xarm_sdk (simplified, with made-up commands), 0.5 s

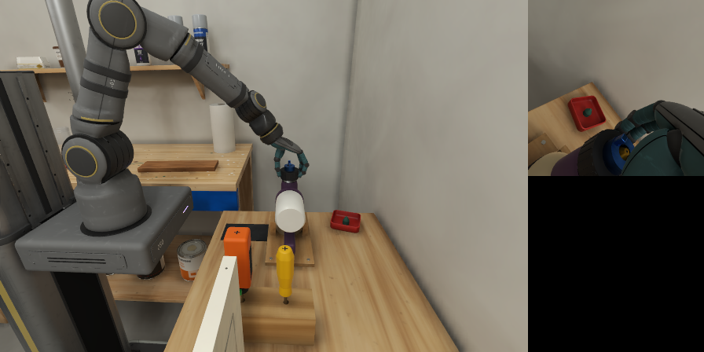R 466 193 207, -2 1 -100, 99 15 -2, 44, tips 12 11 104, 18 69 105, 3 67 105. Base. Camera 452 -500 486, -8 92 -38, 100 8 -2
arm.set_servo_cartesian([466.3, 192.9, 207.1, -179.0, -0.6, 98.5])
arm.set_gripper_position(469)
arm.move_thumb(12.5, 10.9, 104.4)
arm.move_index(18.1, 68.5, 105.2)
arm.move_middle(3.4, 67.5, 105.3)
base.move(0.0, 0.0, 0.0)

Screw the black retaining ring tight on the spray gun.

arm.set_servo_cartesian([467.2, 194.4, 208.2, -179.9, -0.3, 28.1])
arm.set_gripper_position(292)
arm.move_thumb(17.2, 49.0, 91.6)
arm.move_index(16.9, 42.2, 99.3)
arm.move_middle(3.6, 53.7, 102.2)
base.move(-0.1, -0.2, 0.0)
